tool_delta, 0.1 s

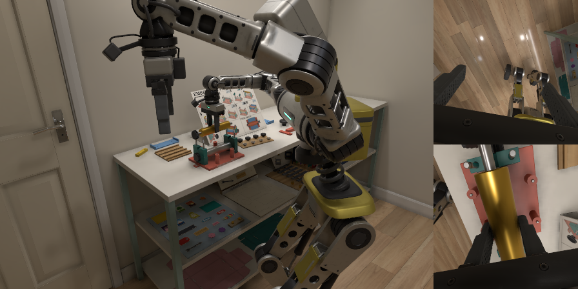R -36 469 1337, 0 100 0, -64 0 76, 36. L -108 180 591, 0 100 0, -8 0 100, 110. Base. Camera 622, -2 38 93, 100 5 0

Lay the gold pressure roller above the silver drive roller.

R500500498500500500487 L500500500 B500500500
